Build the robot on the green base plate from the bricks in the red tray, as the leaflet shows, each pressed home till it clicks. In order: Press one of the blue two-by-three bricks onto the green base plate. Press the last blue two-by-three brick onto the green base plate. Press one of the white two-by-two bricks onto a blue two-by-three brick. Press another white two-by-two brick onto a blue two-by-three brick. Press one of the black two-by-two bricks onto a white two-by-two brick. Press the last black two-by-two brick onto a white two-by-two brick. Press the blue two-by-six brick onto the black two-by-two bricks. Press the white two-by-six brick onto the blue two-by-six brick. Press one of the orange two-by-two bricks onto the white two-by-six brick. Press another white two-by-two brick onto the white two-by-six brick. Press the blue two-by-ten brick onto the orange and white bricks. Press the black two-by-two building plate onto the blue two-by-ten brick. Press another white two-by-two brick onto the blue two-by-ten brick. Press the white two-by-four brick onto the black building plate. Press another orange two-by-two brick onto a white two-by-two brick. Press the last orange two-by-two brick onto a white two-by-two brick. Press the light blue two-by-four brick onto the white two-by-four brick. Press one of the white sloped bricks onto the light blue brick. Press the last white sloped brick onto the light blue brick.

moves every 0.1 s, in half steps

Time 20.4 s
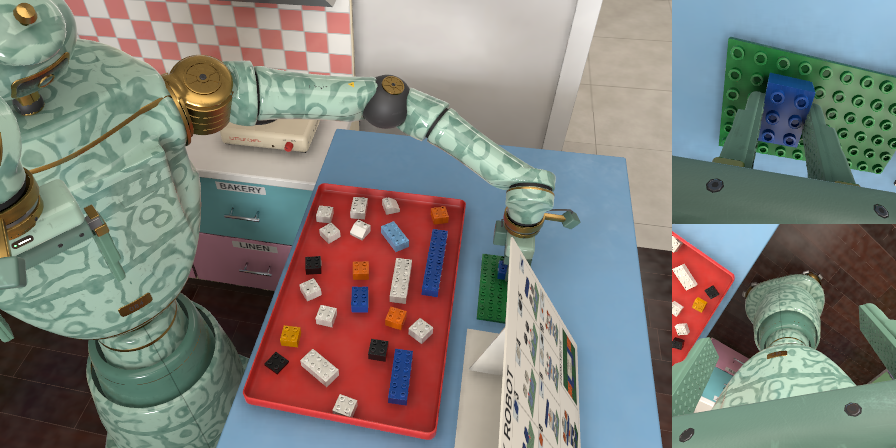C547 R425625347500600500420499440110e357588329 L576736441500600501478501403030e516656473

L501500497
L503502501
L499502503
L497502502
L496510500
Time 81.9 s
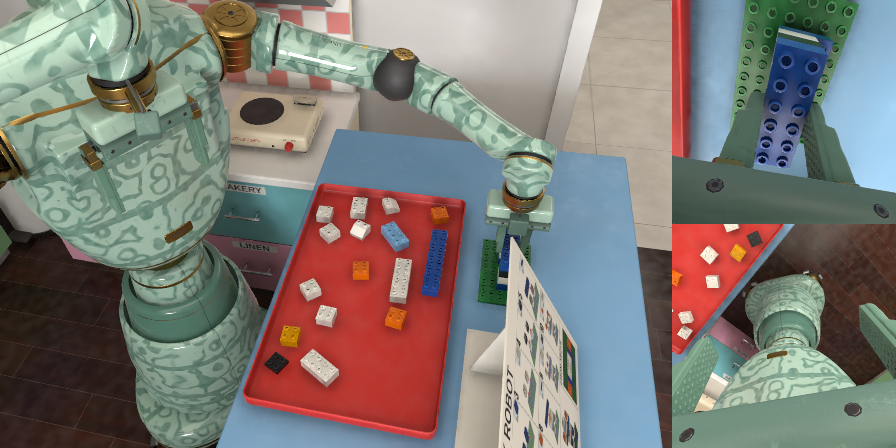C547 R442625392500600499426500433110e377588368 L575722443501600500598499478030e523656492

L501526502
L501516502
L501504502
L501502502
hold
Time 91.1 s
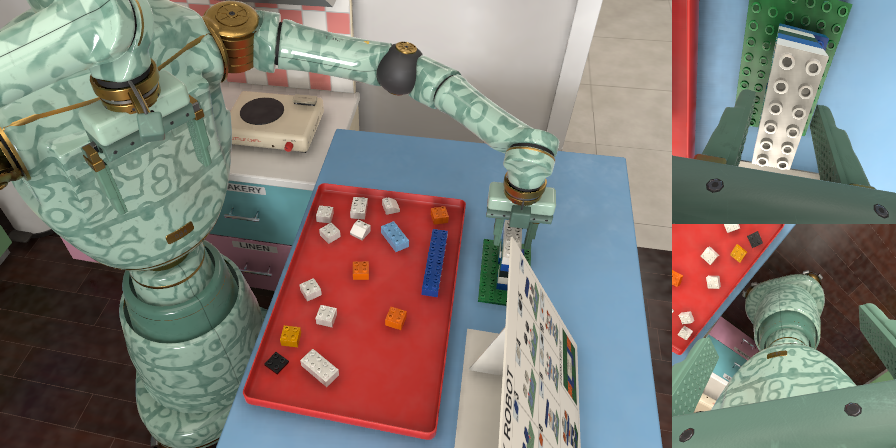C547 R443625391500600500426499433110e377588368 L575718444501600500598499478044e524654495

hold
L499496498
L497476499
L491456501500504500500
L473446503500518500500
L452450503500532500500
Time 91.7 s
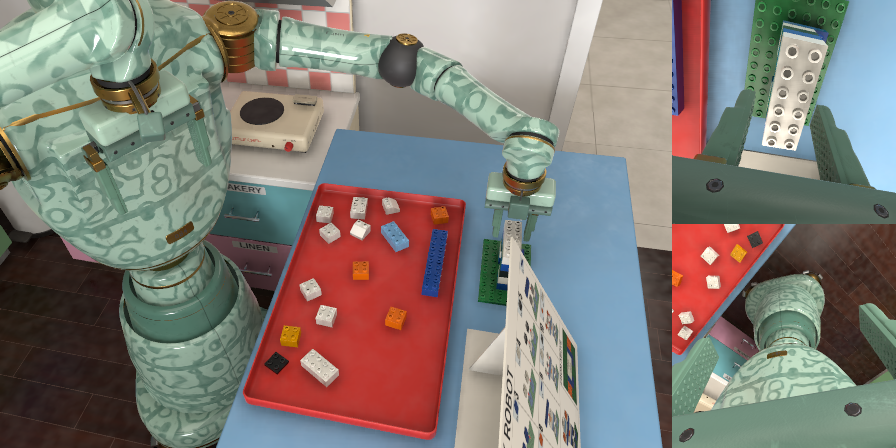C547 R443625391500600500426499433110e377588368 L573712444501600501597499476044e525650498

L436472504501540502500
L426494503501542502500
L421510503501540502500
L418514503498540501500
L418518503499542503500
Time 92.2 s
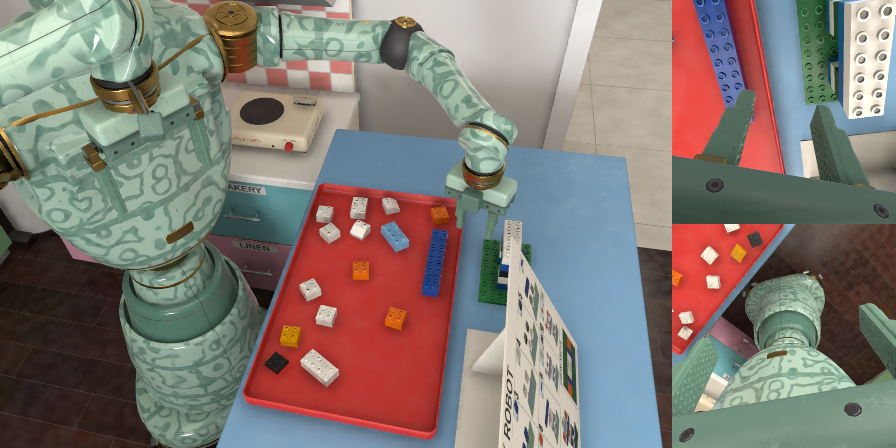C547 R443625391500600500426499433110e377588368 L556708444502600501583499445044e526650510

L420520502499542503500
L423522502501540502500
L421522503500540500500
L424522504498542501500
L421522503499542503500
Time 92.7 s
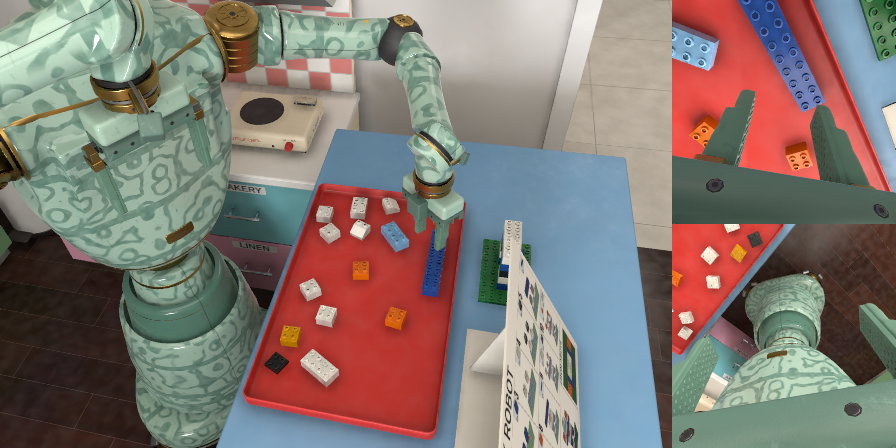C547 R443625391500600500426499433110e377588368 L534714445501600500554499416044e525652515

L423522502501540502500
L423522502501540502500
L423522502501540502500
L424520504498540501500
L426526503498540501500
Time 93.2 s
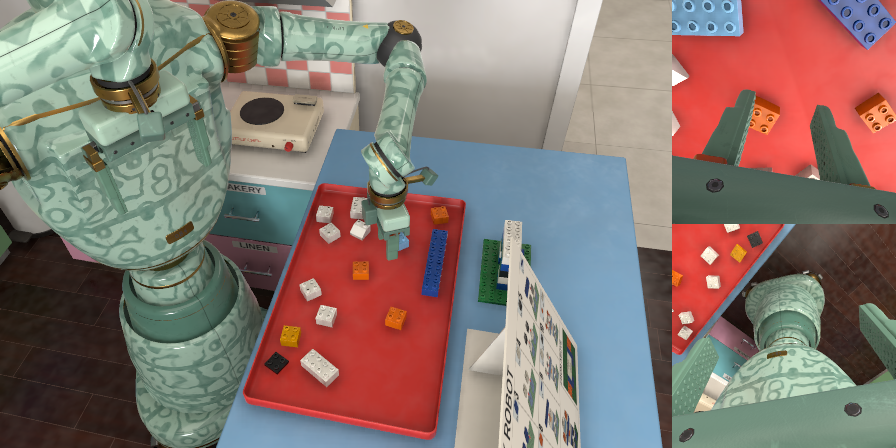C547 R443625391500600500426499433110e377588368 L516720445500600500524500403044e524654515

L430532502500538500500
L448536500500530500500
L468538502500520500500
L487526501501510502500
hold
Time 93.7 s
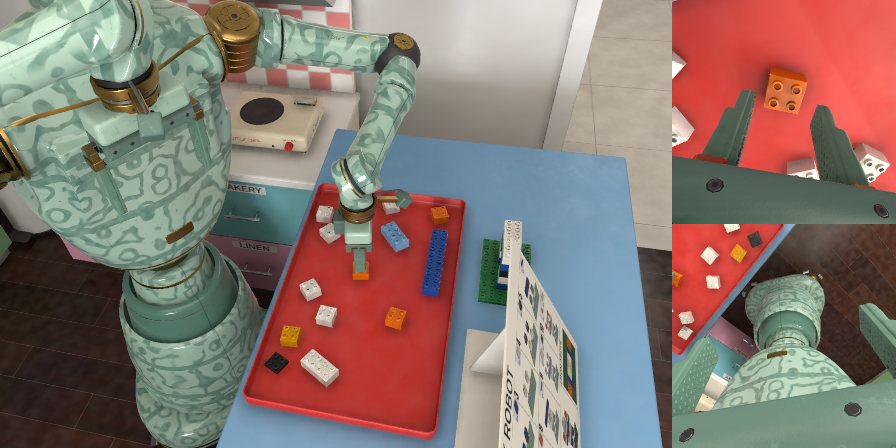C547 R443625391500600500426499433110e377588368 L503729445500600500498500400044e524659512

hold
L498498501
L498500501
L500512500
L500526500
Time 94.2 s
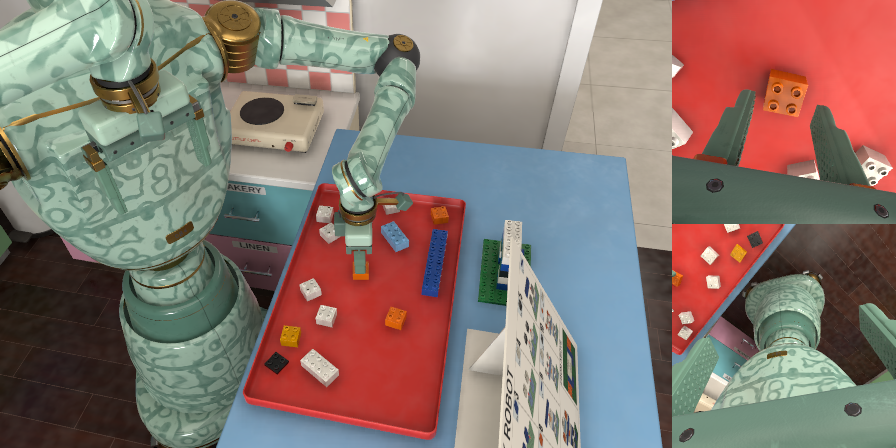C547 R443625391500600500426499433110e377588368 L503730445500600500497500400044e523659512

L500534500
L500534500e497510492
L500524500
L498516501
L498508501
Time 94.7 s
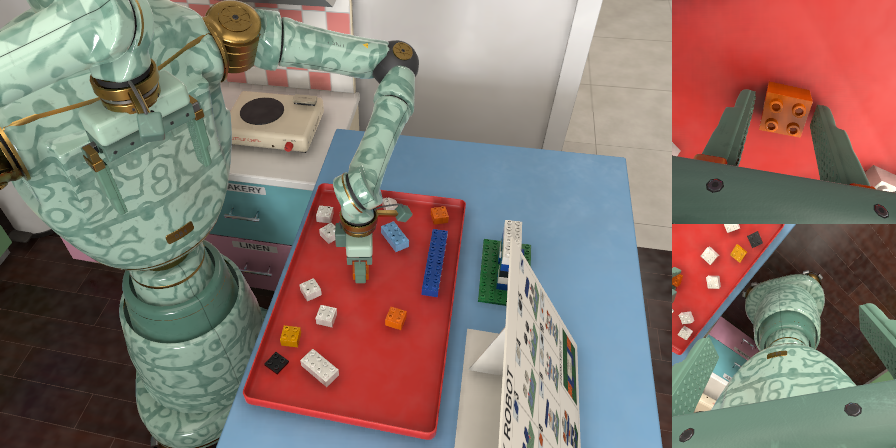C547 R443625391500600500426499433110e377588368 L503737445500600501497501400044e523662511

hold
hold
L500498500502500499460
L500498500502500499460
L500498500500500500470
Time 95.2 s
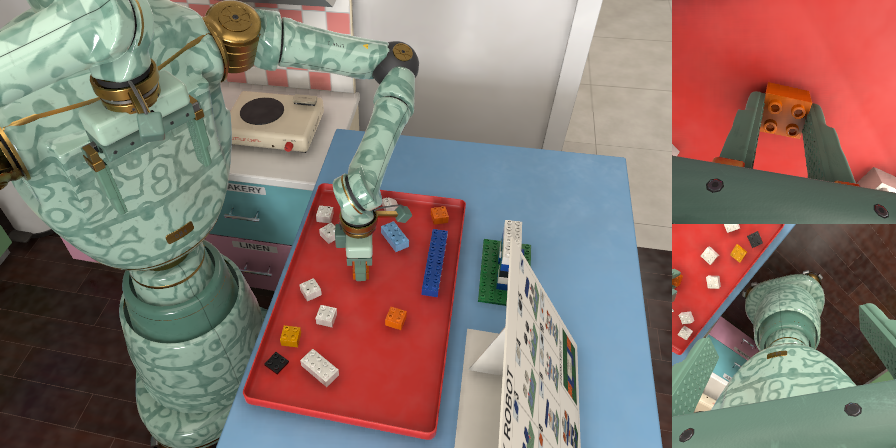C547 R443625391500600500426499433110e377588368 L503738445500600501497501400030e523662511

hold
L498496501
L498478501
L503454501500498500500
L510436501500488500500
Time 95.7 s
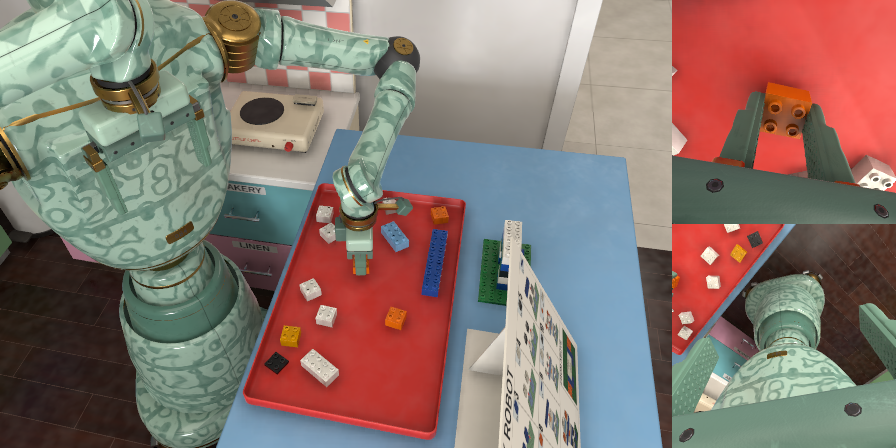C547 R443625391500600500426499433110e377588368 L504731445500600501499501400030e523660512

L519430500500476500500
L536438501500468500500
L552450500500464500500
L564462499500462500500
L571468499502460499500
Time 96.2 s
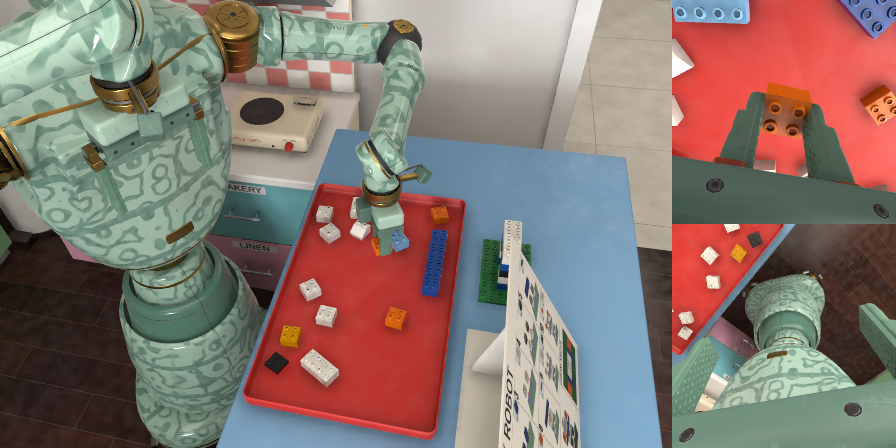C547 R443625391500600500426499433110e377588368 L514719445500600500525500403030e524654515

L573474498502460499500
L573476498500460500500
L573476498500460500500
L571476499499460498500
L572474497501460497500
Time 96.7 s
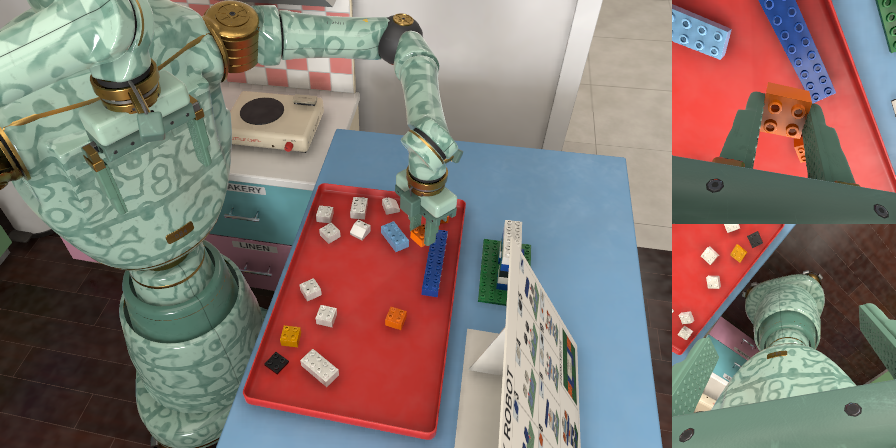C547 R443625391500600500426499433110e377588368 L534712445500600500561500421030e525651516

L573474498501460497500
L573476498500460500500
L571476499500462500500
L571476499499462498500
L570478498501462497500
